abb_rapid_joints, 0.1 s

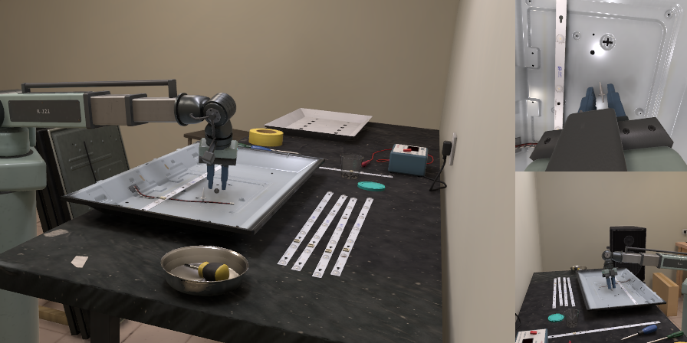R joints 53 97 106 114 18 -104 -110, 517 -508 32, 17 28 -95, 87 -50 0, 24. Camera -118 -1798 433, 49 84 -24, 87 -49 7
MoveAbsJ [52.9,97.0,105.6,114.0,18.2,-103.8,-109.5], vmax, fine, tool0;
g_MoveTo 24.2;

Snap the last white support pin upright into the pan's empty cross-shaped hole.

MoveAbsJ [50.3,98.1,100.2,108.5,9.5,-101.4,-108.6], vmax, fine, tool0;
